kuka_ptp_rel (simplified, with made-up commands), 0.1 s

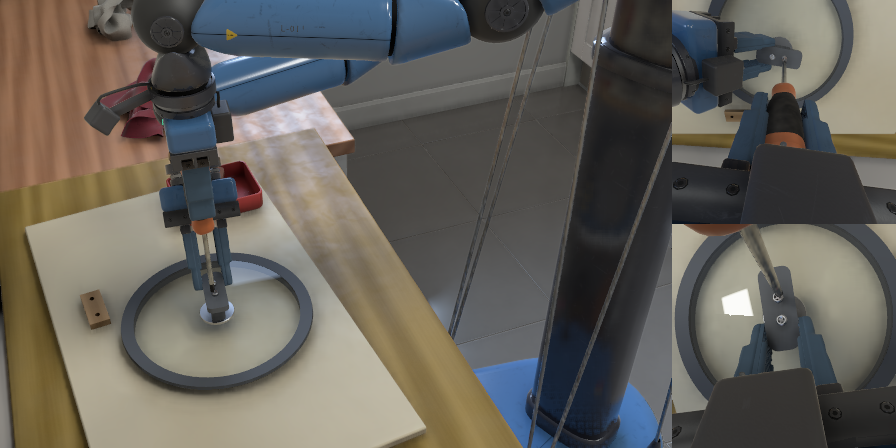R joints 17 8 78 35 -80 -82, 527 -220 64, 29 51 -81, 87 -49 0, 26. L joints -41 50 44 0 -95 -169, 547 -190 217, -1 1 -100, 49 87 0, 29. Torso joints 843. Base. Camera 972 492 801, -54 -57 -62, -72 69 -1

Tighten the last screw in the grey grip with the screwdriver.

R: GRIP(0.1)
L: PTP_REL {A1 -0.02, A2 0.33, A3 -0.65, A4 -0.03, A5 0.17, A6 1.21}
L: GRIP(19.4)
